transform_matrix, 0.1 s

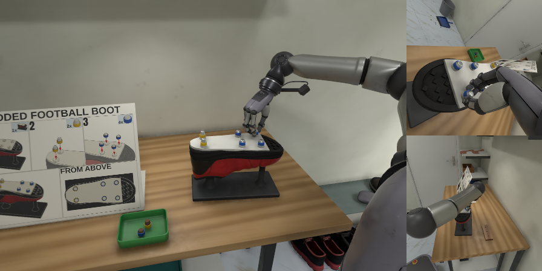R 463 -261 183, 0 -1 -100, 18 98 -1, 11, tips 12 28 103, 20 51 105, 5 51 105, -9 34 50. Base. Camera 101 304 510, 64 -61 -47, -70 -72 0
matrix: -0.984 0.178 -0.005 0.463 0.178 0.984 -0.009 -0.261 0.003 -0.010 -1.000 0.183; gripper: 0.011; thumb: 0.012 0.028 0.103; index: 0.020 0.051 0.105; middle: 0.005 0.051 0.105; ring: -0.009 0.034 0.050
base: 0.000 0.000 0.000

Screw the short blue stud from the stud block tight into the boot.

matrix: -0.757 0.653 -0.001 0.462 0.653 0.757 -0.005 -0.261 -0.003 -0.004 -1.000 0.183; gripper: 0.000; thumb: 0.013 0.039 0.100; index: 0.019 0.045 0.103; middle: 0.005 0.045 0.103; ring: -0.009 0.035 0.048
